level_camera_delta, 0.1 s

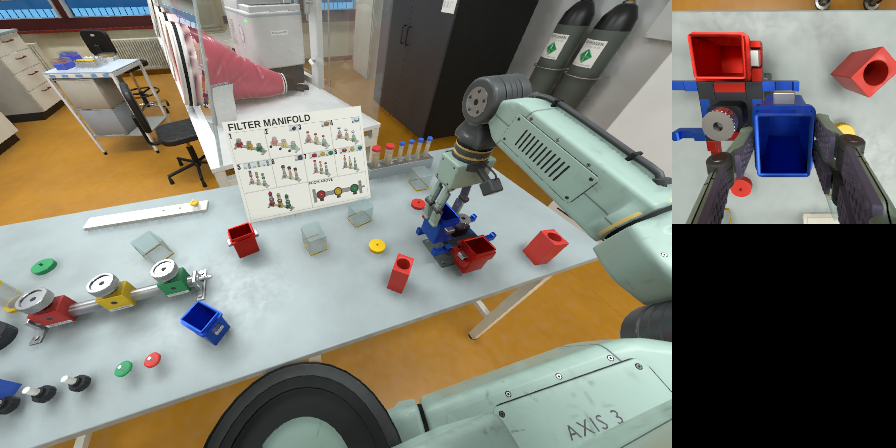R 250 380 405, 0 100 1, -96 0 -29, 52. Base. Head -17 46. Camera 549, 0 72 70, 100 0 0

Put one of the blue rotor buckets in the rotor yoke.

R500513499500500500491 E500500
